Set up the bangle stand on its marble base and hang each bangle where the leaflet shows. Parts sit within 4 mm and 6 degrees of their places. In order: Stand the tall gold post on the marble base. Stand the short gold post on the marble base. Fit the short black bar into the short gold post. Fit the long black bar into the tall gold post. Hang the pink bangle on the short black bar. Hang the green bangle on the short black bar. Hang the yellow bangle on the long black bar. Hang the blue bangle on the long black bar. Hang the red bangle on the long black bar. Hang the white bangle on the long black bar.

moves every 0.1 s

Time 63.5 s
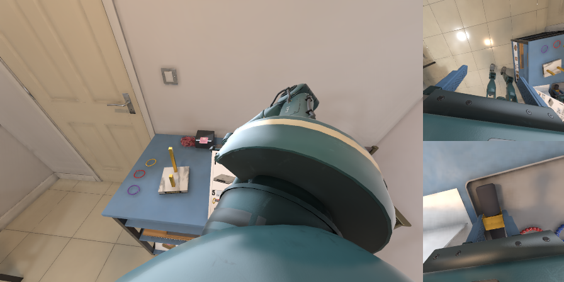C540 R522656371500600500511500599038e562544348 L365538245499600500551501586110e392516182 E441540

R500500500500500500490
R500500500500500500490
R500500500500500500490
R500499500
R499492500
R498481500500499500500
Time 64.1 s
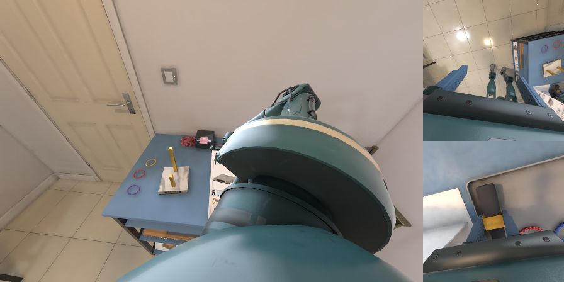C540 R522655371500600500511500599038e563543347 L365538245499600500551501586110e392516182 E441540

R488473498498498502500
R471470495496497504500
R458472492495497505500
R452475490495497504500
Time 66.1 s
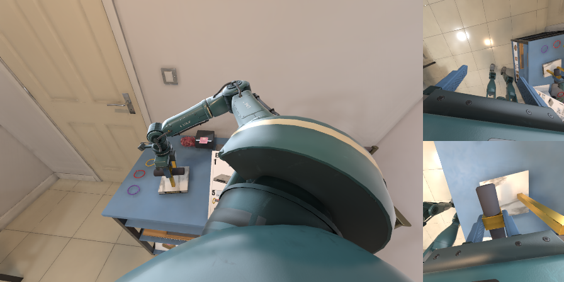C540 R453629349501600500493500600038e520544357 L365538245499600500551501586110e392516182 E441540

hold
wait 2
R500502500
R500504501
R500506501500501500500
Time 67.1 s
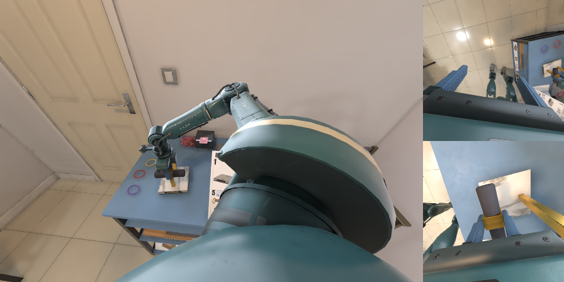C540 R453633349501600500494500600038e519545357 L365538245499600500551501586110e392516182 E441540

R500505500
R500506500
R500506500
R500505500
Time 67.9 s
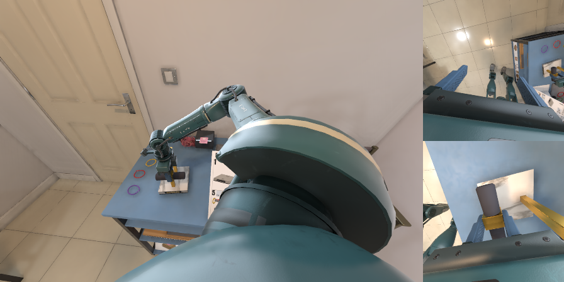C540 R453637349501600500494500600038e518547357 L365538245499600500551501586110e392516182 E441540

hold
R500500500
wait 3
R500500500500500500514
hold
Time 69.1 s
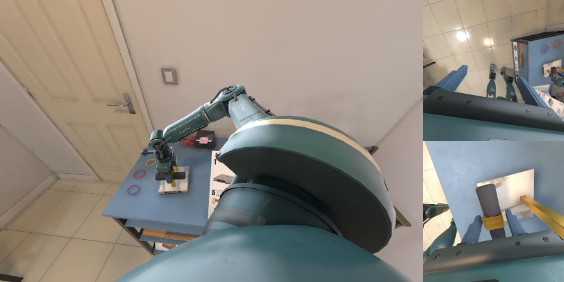C540 R453637349501600500494500600052e518547357 L365538245499600500551501586110e392516182 E441540

R500492500
R500478501
R509471508500500498500
R524473516500501495500
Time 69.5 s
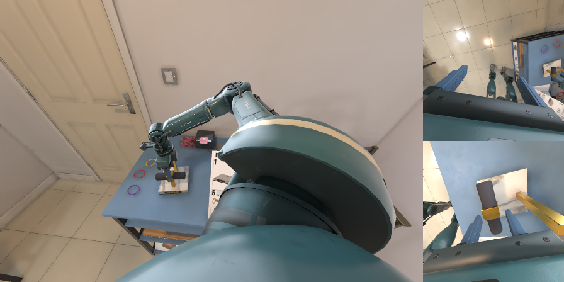C540 R455629352503600500494500600052e521545357 L365538245499600500551501586110e393516182 E441540

R538481522500502492500
R546489525500503492500
R550496525500503493500
R552499522500502493500
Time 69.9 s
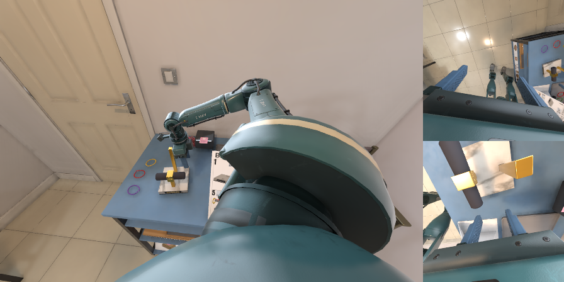C540 R475624361513599500498501600052e535542357 L365538245499600500551500586110e392516182 E441540

R553501520500502493500
R553502518500502493500
R554504516499502494500
R553505514500501494500
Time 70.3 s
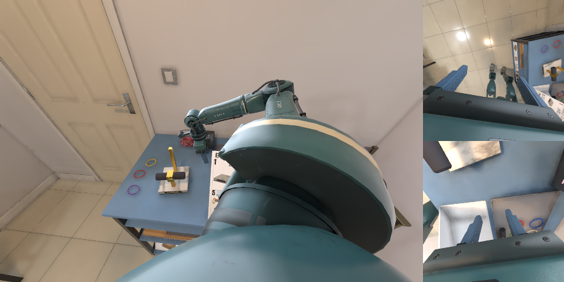C540 R497625369522598499501501600052e550542353 L365538245499600500551500586110e392516182 E441540

R554506511500502494500
R554506509500502494500
R555508507500502495500
R554509505500502495500
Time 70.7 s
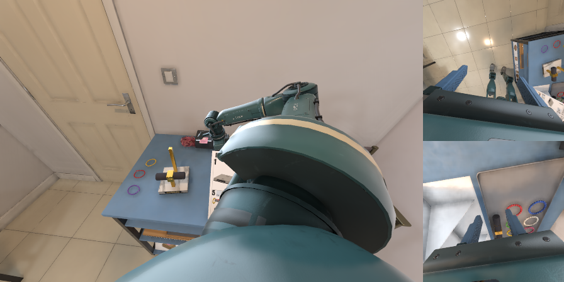C540 R520628372529596498503501600052e563542347 L365538245499600500551500586110e392516182 E441540

R554510502500502494500e526499483
R554511500500502494500e525501482 Le500501500
R554512498500502494500
R553513497500501494500
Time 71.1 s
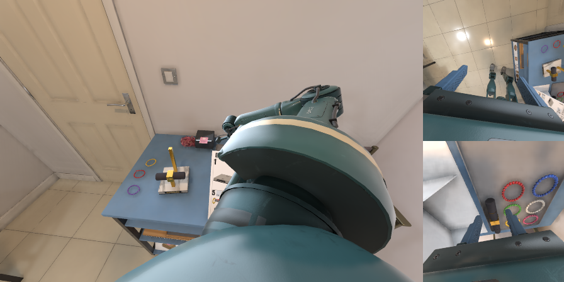C540 R540632372536593497506501600052e574542340 L365538245499600500551501586110e392516182 E441540

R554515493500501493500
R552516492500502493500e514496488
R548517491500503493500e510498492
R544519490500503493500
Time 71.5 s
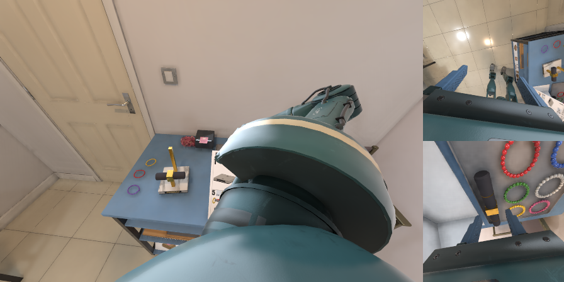C540 R564640368546589495509500600052e579540335 L365538245499600500551501586110e392516182 E441540

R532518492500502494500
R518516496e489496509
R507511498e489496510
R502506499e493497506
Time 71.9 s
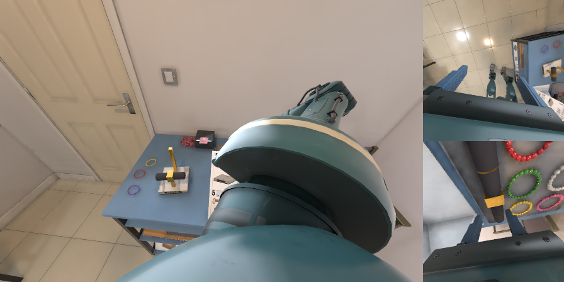C540 R572646366550587495510500599052e577539337 L365539245499600500551501586110e392516182 E441540

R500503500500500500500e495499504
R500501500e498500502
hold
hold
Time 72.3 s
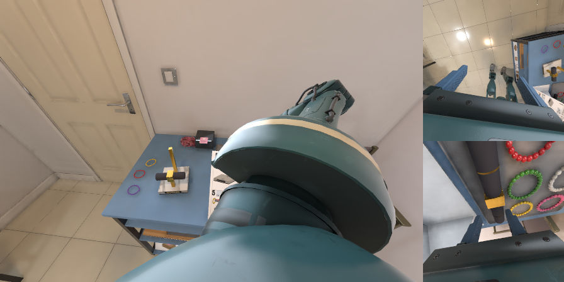C540 R572646366550586495510500599052e576538338 L365538245499600500551501586110e392516182 E441540

R492499504500501500500
R485499508
R483500508500501500500
R488500505500501500500
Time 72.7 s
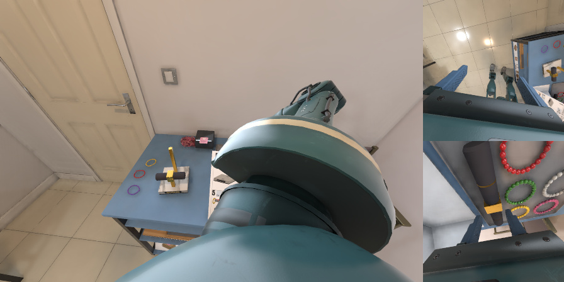C540 R567646369550586494512500599052e573539340 L365538245499600500551501586110e392516182 E441540

R493500503
R497500502
hold
hold
hold
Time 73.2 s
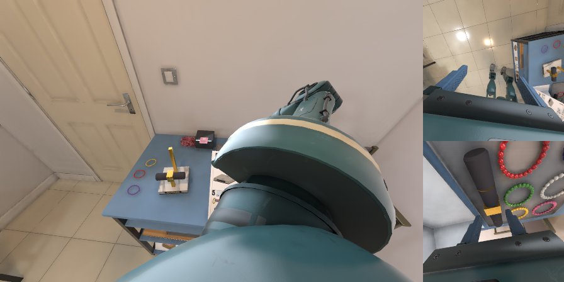C540 R565646370550586494512500599052e572540341 L365538245499600500551501586110e392516182 E441540

R502508500
R504515500500501500500
R505518500
R505516500
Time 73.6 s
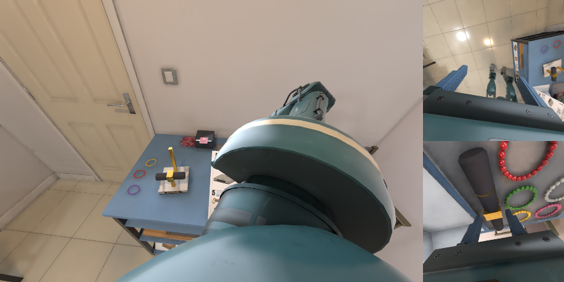C540 R567650370550586493513500599052e568541344 L365538245499600500551501586110e392516182 E441540

R504513499
R502509499
R501505500
hold
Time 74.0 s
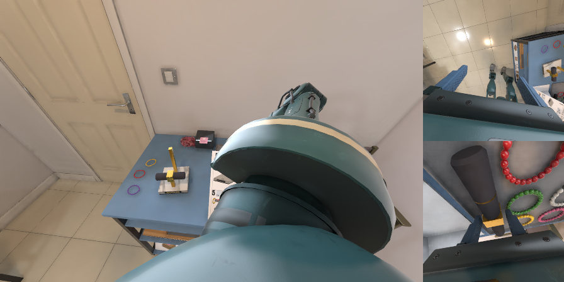C540 R568655369550586494513500599052e565543346 L365538245499600500551501586110e392516182 E441540

hold
hold
R500499500500500500460
R500500500500500500460
R500500500500500500460
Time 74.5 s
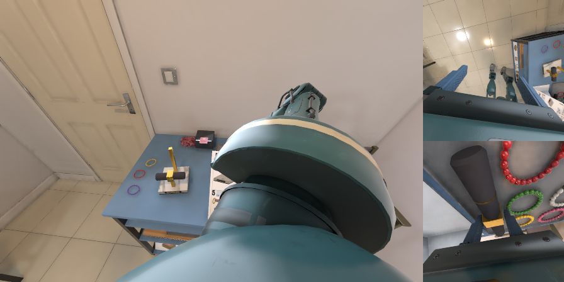C540 R568655370550586494513500599040e565543346 L365538245499600500551501586110e392516182 E441540

R500500500500500500460
hold
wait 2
R500499500
R498492500
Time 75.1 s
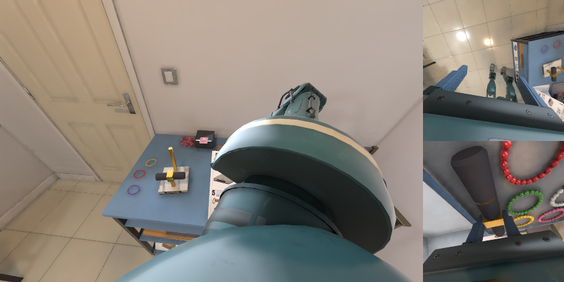C540 R568655369550586494513500599038e565543346 L365538245499600500551501586110e392516182 E441540

R496480501e511491493 Le500501500
R486473503498501502500
R468471506495502505500
R452472509492501508500
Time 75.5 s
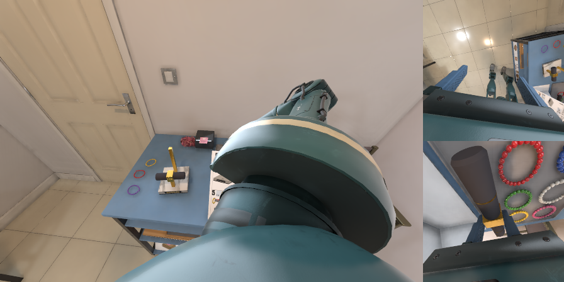C540 R561645371547588490514503599038e569539343 L365538245499600500551501586110e392516183 E441540

R448474510491501508500
R448476509492501508500
R448476509493501508500
R448475508494501507500
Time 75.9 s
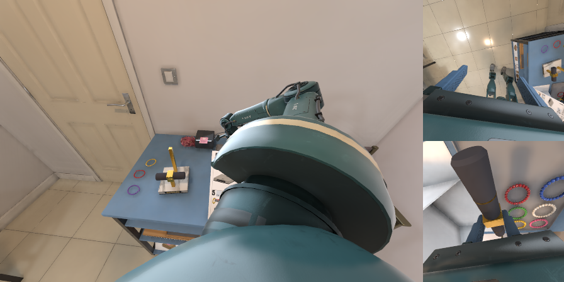C540 R536633376534591478514518597038e565541346 L365538245499600500551501586110e392516182 E441540

R448475507496500505500
R448476506497500504500
R449476505497499504500
R449475504497499504500
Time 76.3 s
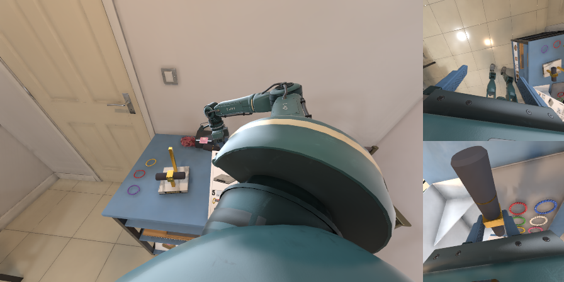C540 R514623378529592474512524596038e555543351 L365538245499600500551501586110e392516182 E441540

R448475503
R448475502500499501500e465500512
R448476500500498501500e464496510
R448477498501497501500
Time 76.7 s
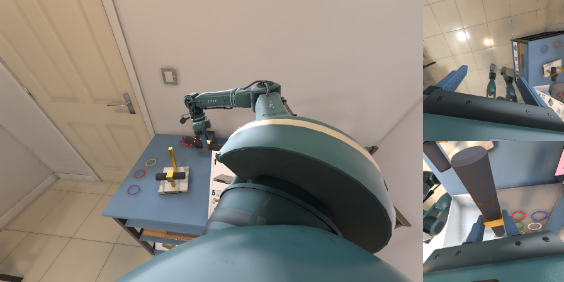C540 R492613379527593474510525596038e541544356 L365538245499600500551501586110e392516182 E441540

R448478496502497499500
R449479494504496498500
R448481492505496496500
R449484490507495494500
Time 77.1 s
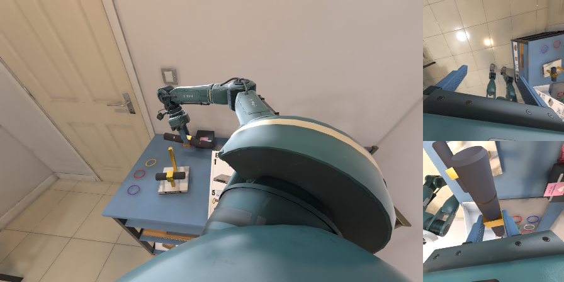C540 R470605376533592481506519598038e523543357 L365538245499600500551501586110e392516182 E441540

R451487488509493492500
R459492488510492491500
R470498491511493490500
R482503495509494491500e469495491
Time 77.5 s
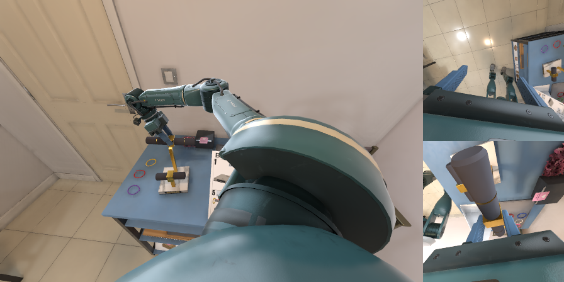C540 R455603372547588498497504600038e502542354 L365538245499600500551501586110e392516182 E441540

R492507498506496494500e481495494
R497508499e493498497
R500506500e497499500
Re499499500
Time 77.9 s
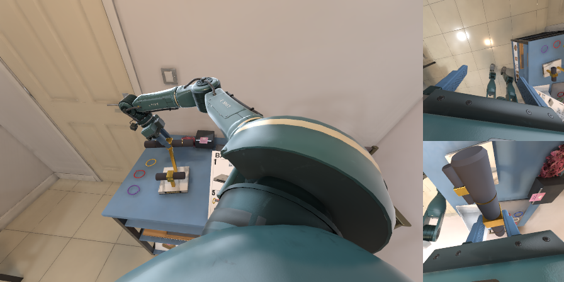C540 R454605372550587502494500600038e497540352 L365538245499600500551501586110e392516182 E441540

R500500500
hold
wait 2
R499500500
R498502501501500499500
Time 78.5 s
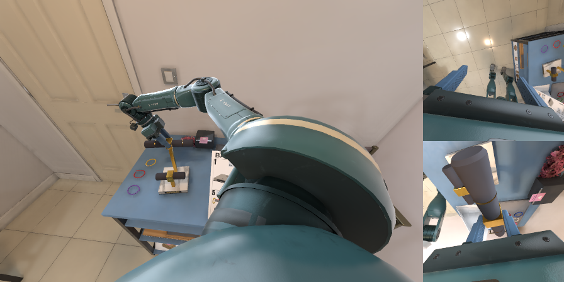C540 R453605372549587502494500600038e497540352 L365538245499600500551501586110e392516182 E441540

R497504502
R498505501
R499505500
R500505500
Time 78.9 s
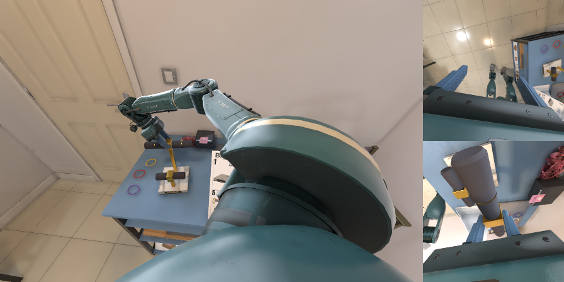C540 R453608372550586503494500600038e495541352 L365538245499600500551501586110e392516182 E441540

R500505500
R500506500
R500506500
R500505500
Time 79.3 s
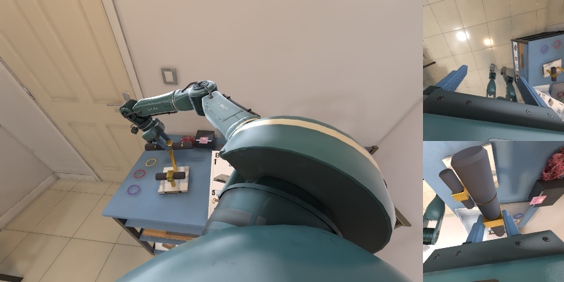C540 R453610372550586503494500600038e495543351 L365538245499600500551501586110e392516182 E441540

R500505500
R500505500
R500506500
R500506500
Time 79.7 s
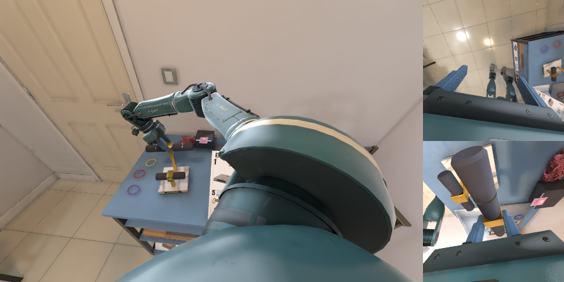C540 R453612372550586503494500600038e494544351 L365538245499600500551501586110e392516182 E441540

R500505500
R499503499
R499502499
hold
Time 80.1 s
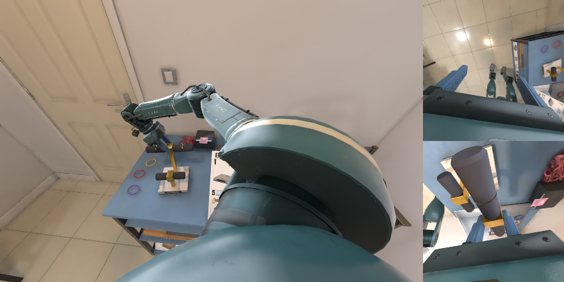C540 R452614372550586503494499600038e493544351 L365538245499600500551501586110e392516183 E441540

R500502500
R500502500500499500540
R500502500500499500540
R500501500500500500540
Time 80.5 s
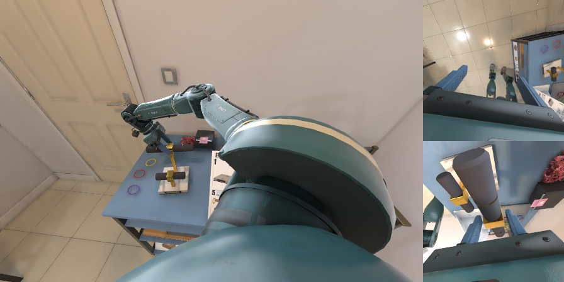C540 R452614372551586504493499600056e493544351 L365538245499600500551501586110e392516182 E441540

R500499500500500500532
hold
hold
R499499500
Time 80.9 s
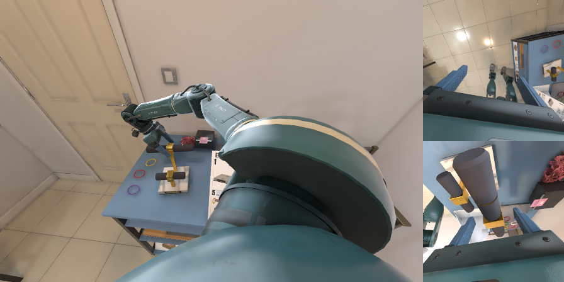C540 R452614372551586504493499600084e493544351 L365538245499600500551501586110e392516182 E441540

R495491500
R489479500
R491474502503504501500
R500478504508510502500
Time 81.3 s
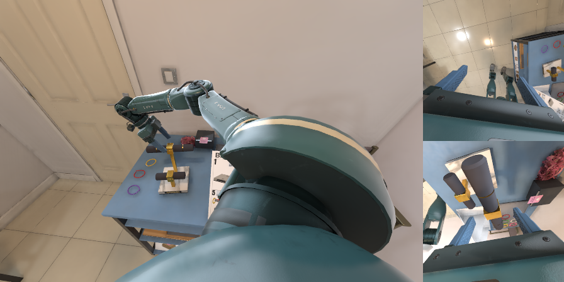C540 R449606373550587505497496600084e492542350 L365538245499600500551501586110e392516183 E441540

R511483508511514503500
R520485511512515504500
R526487513512516504500
R530488514512516503500
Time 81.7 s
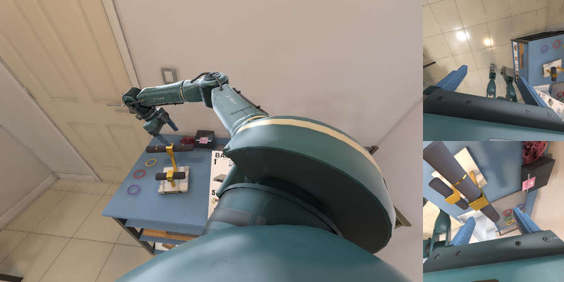C540 R456600377547588509517481597084e502537354 L365538245499600500551501586110e392516182 E441540

R533491516512515503500
R535493517512515503500
R537497517512515503500
R537499517513515503500
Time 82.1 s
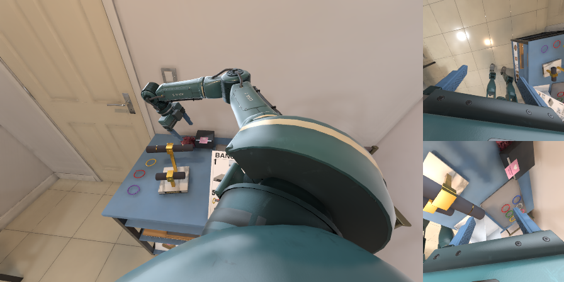C540 R473597384545588515542465584084e517536357 L365538245499600500551500586110e392516182 E441540

R538502518513515503500
R539505518513515503500
R539508517513515503500
R539511516513514503500
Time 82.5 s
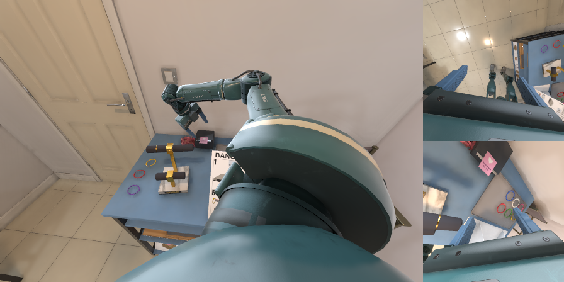C540 R489600391544587522560453564084e533537357 L365538245499600500551500586110e392516182 E441540

R539513515513514503500
R539515514513514503500
R540517514513515503500
R540518513513515503500
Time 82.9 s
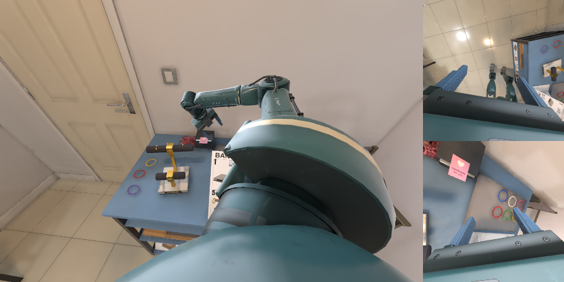C540 R506606397546584529574446540084e546540355 L365538245499600500551500586110e392516182 E441540

R540520511513515503500
R540521510513514503500
R540521509513514503500
R541522508514514503500
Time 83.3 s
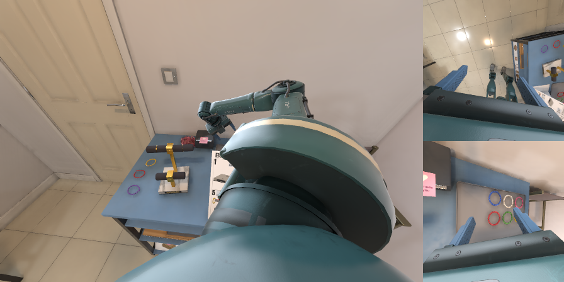C540 R521614401549581534581444516084e556542351 L365538245499600500551500586110e392516182 E441540

R541522508514514504500
R542523507514514504500
R542522505513514503500
R542522504513514503500
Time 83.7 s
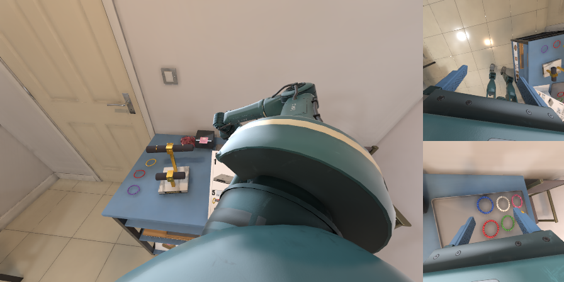C540 R541624404553575539584449485084e563542347 L365538245499600500551501586110e392516182 E441540

R542521504514514503500
R542521503514514504500
R541521502514514504500
R541520502514514504500
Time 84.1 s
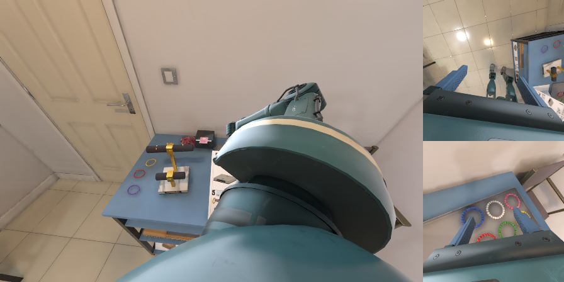C540 R557632405557571542582458461084e566542346 L365538245499600500551501586110e392516182 E441540

R539518502514514504500
R538518501513514504500
R536517500513514503500
R535516500514514503500
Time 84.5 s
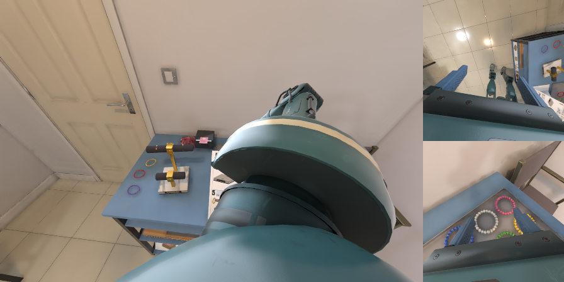C540 R573640405562565543573472438084e564543347 L365538245499600500551501586110e392516182 E441540

R532515500514513504500
R530515501514513505500
R527515501513513504500
R525516502512513504500e486515504
